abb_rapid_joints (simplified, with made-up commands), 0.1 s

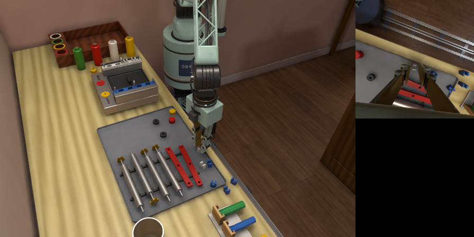R joints 4 46 92 0 43 -125, 877 -56 49, 0 0 -100, 85 52 0, 28. Torso joints 34. Base. Camera 1701 -249 980, -73 8 -68, 11 99 0
MoveAbsJ [3.8,45.8,91.6,0.0,42.6,-125.3], v10, fine, tool0;
g_MoveTo 28.4;
Set_torso [33.8];
Set_base [0.0,0.0,0.0];

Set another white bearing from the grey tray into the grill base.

MoveAbsJ [3.8,46.1,91.8,0.0,41.8,-125.3], v50, fine, tool0;
Set_base [0.2,0.1,0.0];
